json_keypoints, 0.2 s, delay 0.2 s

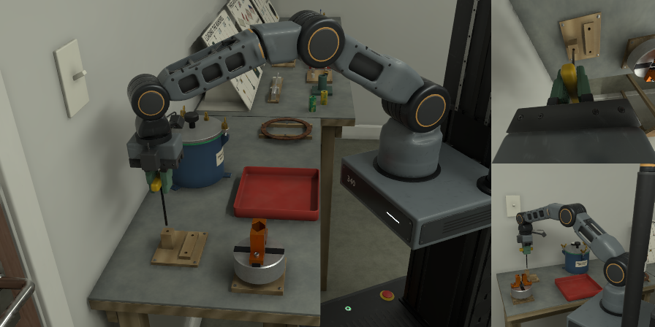R 652 -22 164, 0 0 -100, -87 49 0, 15. Base. Camera 783 845 679, -30 -82 -48, -93 36 -4
{"arm": {"points": [652.4, -21.8, 284.3, 667.3, -30.3, 164.2, 636.5, -13.2, 164.4]}, "base": [0.0, 0.0, 0.000]}

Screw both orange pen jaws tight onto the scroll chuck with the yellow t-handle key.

{"arm": {"points": [652.3, -21.2, 280.6, 660.8, -26.1, 160.6, 642.9, -16.1, 160.7]}}
